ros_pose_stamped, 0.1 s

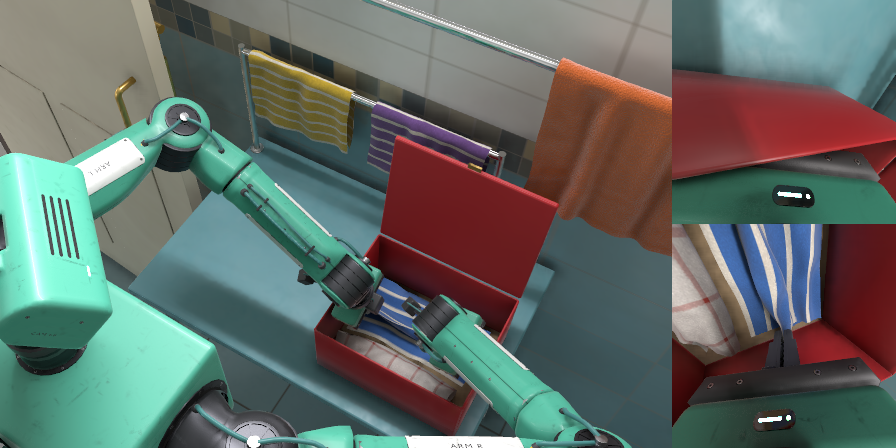R 537 -359 51, 32 -23 -92, 94 2 33, 2. L 527 -142 51, 34 1 -94, 94 4 34, 2. Base. Camera -87 -480 1328, 48 31 -82, 53 -85 -1
right_pose: {position: {x: 0.5373, y: -0.3590, z: 0.0513}, orientation: {x: 0.699, y: 0.686, z: 0.035, w: 0.199}}
right_gripper: {position: 0.0023}
left_pose: {position: {x: 0.5269, y: -0.1416, z: 0.0514}, orientation: {x: 0.682, y: 0.711, z: 0.120, w: 0.121}}
left_gripper: {position: 0.0024}
base: {forward: 0.0000, left: 0.0000, turn_left: 0.000}

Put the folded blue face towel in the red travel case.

right_pose: {position: {x: 0.5253, y: -0.3586, z: 0.0401}, orientation: {x: 0.699, y: 0.683, z: 0.026, w: 0.209}}
right_gripper: {position: 0.0000}
left_pose: {position: {x: 0.5147, y: -0.1413, z: 0.0402}, orientation: {x: 0.682, y: 0.711, z: 0.120, w: 0.121}}
left_gripper: {position: 0.0000}
